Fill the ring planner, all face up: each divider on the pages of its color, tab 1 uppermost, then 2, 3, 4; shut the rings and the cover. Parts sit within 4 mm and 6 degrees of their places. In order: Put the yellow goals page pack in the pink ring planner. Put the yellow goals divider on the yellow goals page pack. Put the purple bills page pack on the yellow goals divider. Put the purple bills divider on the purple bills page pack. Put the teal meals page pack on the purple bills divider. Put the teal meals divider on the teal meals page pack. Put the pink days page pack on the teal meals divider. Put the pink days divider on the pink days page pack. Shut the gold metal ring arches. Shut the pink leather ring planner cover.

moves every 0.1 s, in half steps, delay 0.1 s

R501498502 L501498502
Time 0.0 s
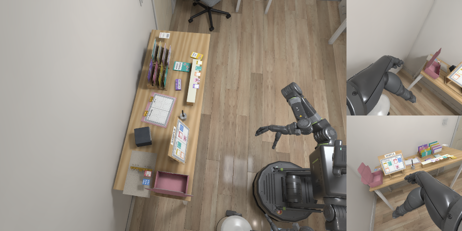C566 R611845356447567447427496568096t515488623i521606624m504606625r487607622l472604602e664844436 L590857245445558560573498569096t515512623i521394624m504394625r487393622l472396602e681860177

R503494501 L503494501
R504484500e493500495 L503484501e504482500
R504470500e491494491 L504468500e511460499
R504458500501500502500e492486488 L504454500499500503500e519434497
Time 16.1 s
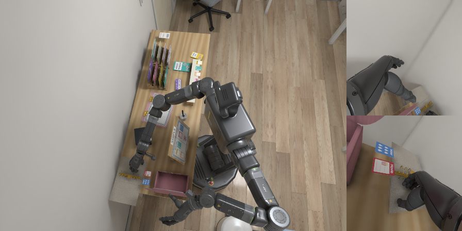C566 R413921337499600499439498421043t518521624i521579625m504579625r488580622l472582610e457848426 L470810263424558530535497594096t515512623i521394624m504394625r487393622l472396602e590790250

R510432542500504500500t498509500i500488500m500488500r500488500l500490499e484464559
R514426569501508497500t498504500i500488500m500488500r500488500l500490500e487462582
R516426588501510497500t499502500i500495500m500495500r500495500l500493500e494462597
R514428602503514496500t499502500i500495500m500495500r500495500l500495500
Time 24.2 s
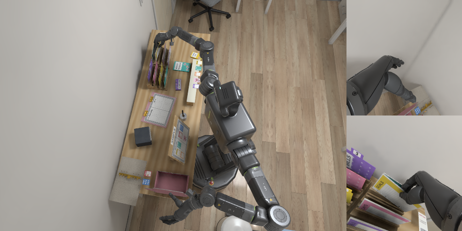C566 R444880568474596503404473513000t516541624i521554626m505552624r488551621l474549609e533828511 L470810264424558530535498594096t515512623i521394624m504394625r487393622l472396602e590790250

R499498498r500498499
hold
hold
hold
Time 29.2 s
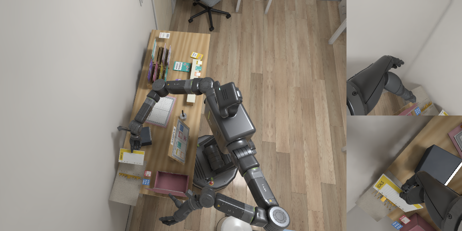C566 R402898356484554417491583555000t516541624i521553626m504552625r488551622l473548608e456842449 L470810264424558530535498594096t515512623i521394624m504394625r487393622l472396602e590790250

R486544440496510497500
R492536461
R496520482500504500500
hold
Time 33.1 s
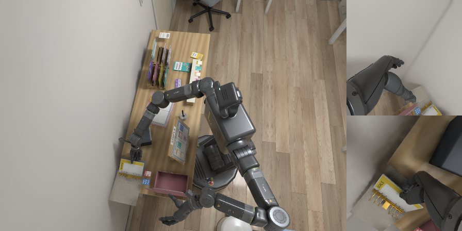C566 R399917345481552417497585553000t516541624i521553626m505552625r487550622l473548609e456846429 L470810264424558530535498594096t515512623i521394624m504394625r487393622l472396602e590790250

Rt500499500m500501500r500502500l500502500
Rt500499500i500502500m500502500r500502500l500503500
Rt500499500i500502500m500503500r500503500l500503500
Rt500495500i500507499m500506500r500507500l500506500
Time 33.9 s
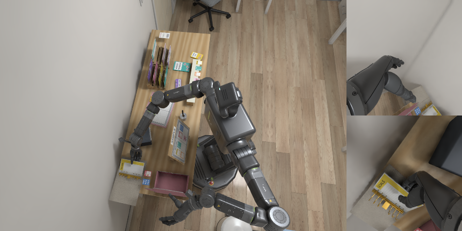C566 R400917345481552417497585553017t515531624i521564625m505562625r487563622l472563609e456846429 L470810264424558530535498594096t515512623i521394624m504394625r487393622l472396602e590790250

Ri500499500l500502500
R501498502502500499500
R502498499509504496500
R501498497516506492500
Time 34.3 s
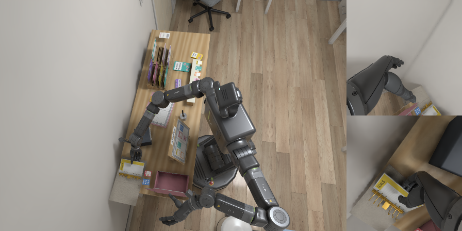C566 R399917345481553417497584554018t515531624i521564625m504563625r487564622l472565609e456846429 L470810264424558530535498594096t515512623i521394624m504394625r487393622l472396602e590790250

R500500496524510486500
R498502496531512482500
R501500497533512481500
R502500504529510486500
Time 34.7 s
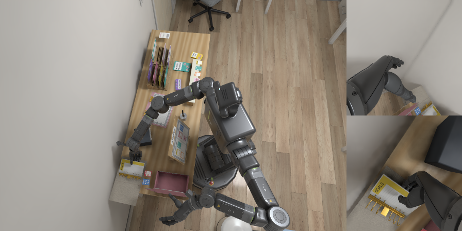C566 R399918344481568429509573568018t515531624i521564625m504563625r487564622l472566609e455843419 L470810264424558530535498594096t515512623i521394624m504394625r487393622l472396602e590790250

R505496520518508491500
R508488534509504496500
R509466536504500498500
R511442530502494499500
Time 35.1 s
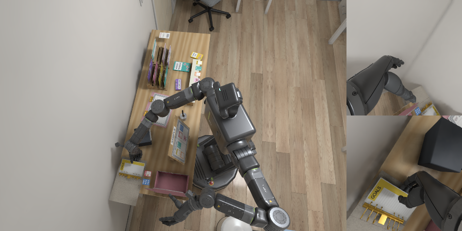C566 R400918348483577438516564575018t515531624i521564625m504563625r487564622l472566609e456841412 L470810263424558530535497594096t515512623i521394624m504394625r487393622l472396602e590790250

R519416531507484501500
R530402543513476500500e476442570
R539400557516468501500e480436577
R542408573519462502500e486442580
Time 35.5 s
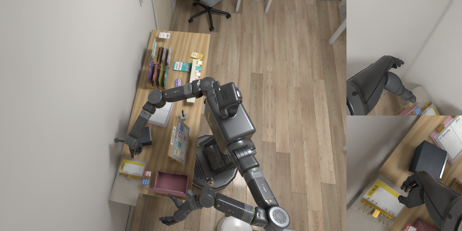C566 R404902355489580441507560580018t515531624i521564625m504563625r487564622l472566609e452834424 L470810264424558530535498594096t515512623i521394624m504394625r487393622l472396602e590790250

R542424586520460504500e496446591
R541438598520460504500
R539454608518462505500
R536464614517464507500
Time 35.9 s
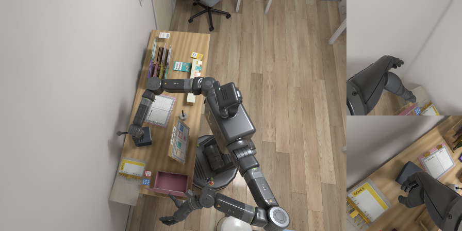C566 R413888372500587451484549586018t515531624i521564625m504563625r487564622l472566609e450823441 L470810264424558530535497594096t515512623i521394624m504394625r487393622l472396602e590790250

R534474619517466507500
R532480620517468507500
R530484621517468507500e544474603
R529486622516468510500
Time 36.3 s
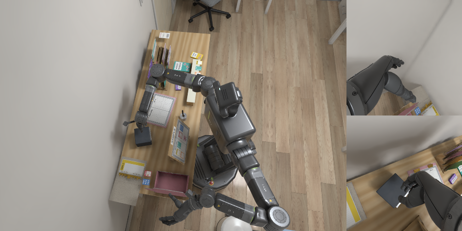C566 R419883396505592461462537584018t515531624i521564625m504563625r487564622l472566609e455818462 L470810264424558530535498594096t515512623i521394624m504394625r487393622l472396602e590790250

R528482620516468510500
R530478619518468509500
R529474617519468506500
R530470615521468506500
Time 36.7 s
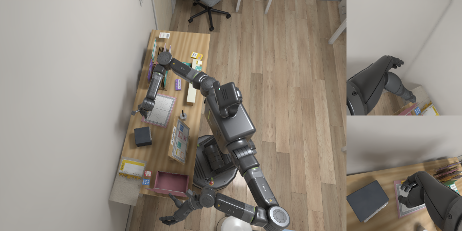C566 R424880419506596473442525577018t515531624i521564625m504563625r487564622l472566609e466814482 L470810264424558530535498594096t515512623i521394624m504394625r487393622l472396602e590790250

R530468615521468507500
R530468615520468508500
R530474617520470508500
R530478617519470506500
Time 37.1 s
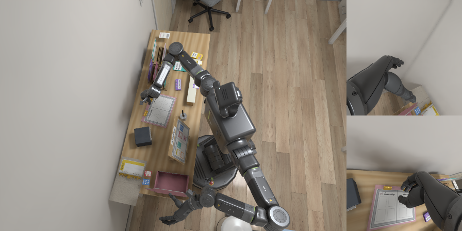C566 R430874443505599488425512565018t515531624i521564625m504563625r487564622l472566609e483813498 L470810264424558530535498594096t515512623i521394624m504394625r487393622l472396602e590790250

R532486616517470507500
R531492618515470508500
R532500620516472510500e645506536 Le500498500
R530506621514472511500e645506523
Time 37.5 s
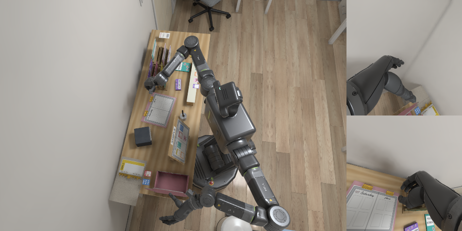C566 R436872466501600499413501550018t515531624i521564625m504563625r487564622l472566609e508813510 L470810264424558530535498594096t515512623i521394624m504394625r487393622l472396602e590790250

R530510617512474510500e636504509
R531516618511474508500e624496499
R530518617512474510500e612492492
R530524617512474510500e594486487
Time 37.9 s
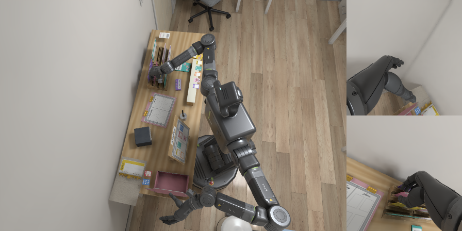C566 R442875493493599508405491531018t515531624i521564625m504563625r487564622l472566609e540814512 L470810264424558530535498594096t515512623i521394624m504394625r487393622l472396602e590790250

R529528617510476511500e569478486
R527530609509476509500e550472489
R523530593508480507500
R515526566505486506500
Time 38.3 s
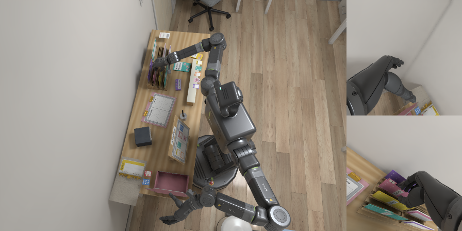C566 R447880513486598512403484516018t515531624i521564625m504563625r487564622l472566609e550810510 L470810264424558530535498594096t515512623i521394624m504394625r487393622l472396602e590790250

R506518535
R501506511501498502500
hold
hold
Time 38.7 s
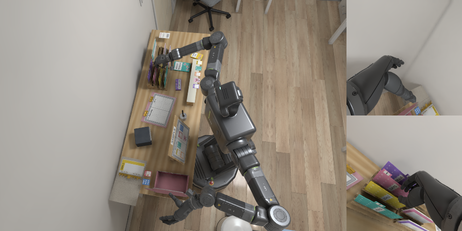C566 R448883520483598512402482512018t515531624i521564625m504563625r487564622l472566609e550807510 L470810264424558530535498594096t515512623i521394624m504394625r487393622l472396602e590790250

hold
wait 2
R496500495
R495500494
hold
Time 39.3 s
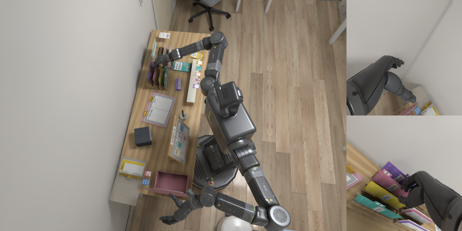C566 R448883519483598513402482512018t515531624i521564625m504563625r487564622l472566609e550807510 L470810264424558530535498594096t515512623i521394624m504394625r487393622l472396602e590790250

hold
hold
R499516498
R501534497501498502500
R499546498
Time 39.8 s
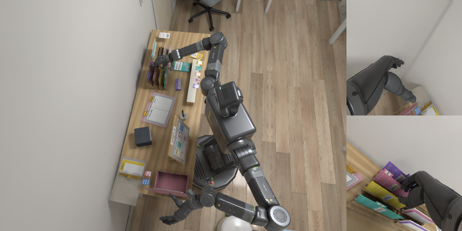C566 R448885519483598513402482512018t515531624i521564625m504563625r487564622l472566609e550808510 L470810264424558530535498594096t515512623i521394624m504394625r487393622l472396602e590790250

R499544498
R499540498
R499534498t500503500i500497500m500498500r500497500l500497500
R498522496t500505500i500495500m500495500r500495500l500494500
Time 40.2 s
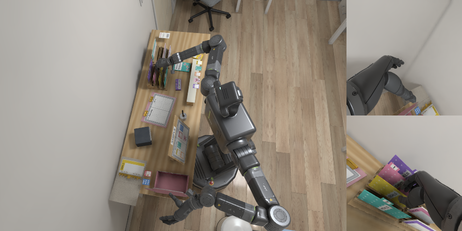C566 R448894519482598513402481511018t515531624i521564625m504563625r487564622l472565609e550815510 L470810264424558530535498594096t515512623i521394624m504394625r487393622l472396602e590790250

Ri500495500r500495500
R499502498t499505500i500495500m500495500r500494500l500494500
Rt499505500i500495500m500495500r500494500l500494500
Rt500505500i500495500m500495500r500494500l500494500
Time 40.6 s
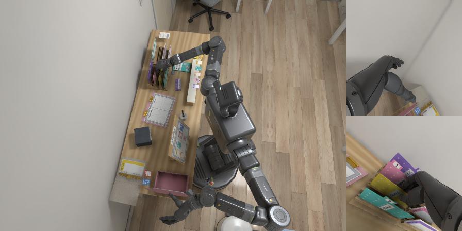C566 R448896519482598513402481511006t515536625i521558626m504557625r487557622l472558609e549817510 L470810264424558530535498594096t515512623i521394624m504394625r487393622l472396602e590790250

Rt500505500i500494500m500495500r500495500
Rt500501500i500498500m500500499r500495500l501496500
R499494498t502515494i499493497m500497498r501497499l501498499
R499474498t504530485i499486493m500494496r501494497l501497499
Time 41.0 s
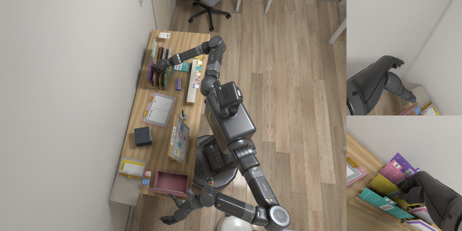C566 R448896519482598513402481511000t515539625i521553626m504554625r487552623l472553610e549817510 L470810264424558530535498594096t515512623i521394624m504394625r487393622l472396602e590790250

R499452498t506538477i499481489m501491495r502492496l501497499
R499436498t505536478i498482490r501493497
R498440496t505537479i498481491m501491496
R496462497t504534480i499477488
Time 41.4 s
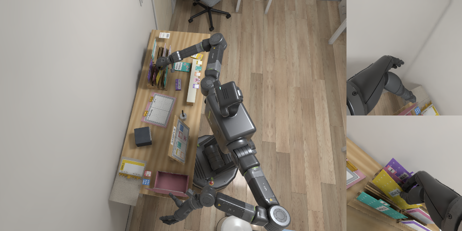C566 R448887519482598513402481511000t516543623i521554625m505552623r488549621l473551609e550811510 L470810264424558530535498594096t515512623i521394624m504394625r487393622l472396602e590790250

R497484499l500499500
hold
hold
hold
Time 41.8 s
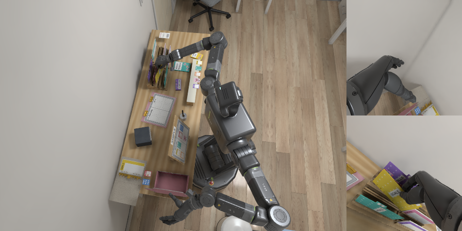C566 R448884519482598513402481511000t516543623i520554625m505551624r487548621l473550609e550807510 L470810264424558530535498594096t515512623i521394624m504394625r487393622l472396602e590790250

hold
hold
R500498500
hold
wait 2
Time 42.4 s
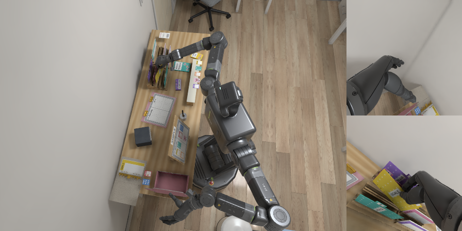C566 R448884519482598513402481511000t516543623i520554625m505551624r487548621l473550609e550807510 L470810264424558530535498594096t515512623i521394624m504394625r487393622l472396602e590790250

R494488474497504499500t502534480m500491495r501498499l500499500e506512499
R486476444494506496500e504518500
R477470411490510494500e495530503
R470472394487512491500
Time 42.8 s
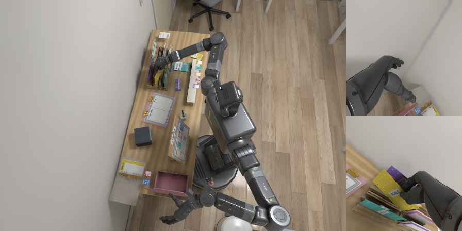C566 R447881513484598511403483514000t516543623i520554625m506551624r488548621l473549609e551809510 L470810264424558530535498594096t515512623i521394624m504394625r487393622l472396602e590789250

R469476382486514489500
R468476380485516487500
R468482380483516488500
R466484381483516488500
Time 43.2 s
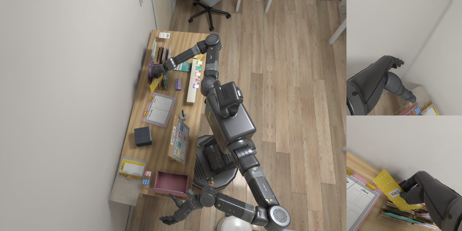C566 R442877490492600502404492525000t516543623i520554625m506551624r488548621l473549609e543813512 L470810264424558530535498594096t515512623i521394624m504394625r487393622l472396602e590790250

R466486381483516488500e398512501
R466486381483516488500
R466488381483518488500
R467494383483518488500
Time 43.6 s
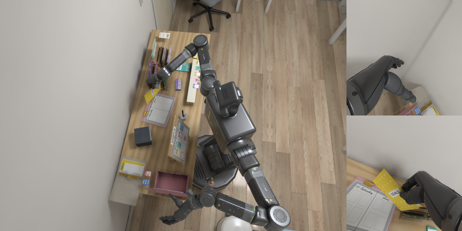C566 R436874466499600491407502536000t516543623i520554625m506551624r488548621l473549609e523815512 L470810264424558530535498594096t515512623i521394624m504394625r487393622l472396602e590790250

R462496381481520489500
R461500383480522487500
R461506383480524486500t502533481r500499499
R460512386477528485500
